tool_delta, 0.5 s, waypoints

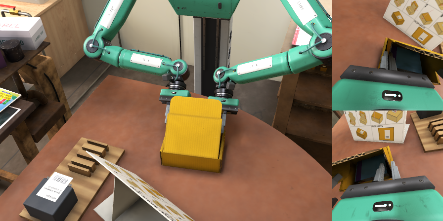R -42 898 935, -21 52 -83, -95 10 30, 20. L 135 903 880, -17 51 -85, -98 -8 15, 2. Base. Camera 1011, -5 67 74, 100 7 0

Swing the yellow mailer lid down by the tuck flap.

R504505469509508494512 L500500500500499499498 B500500500
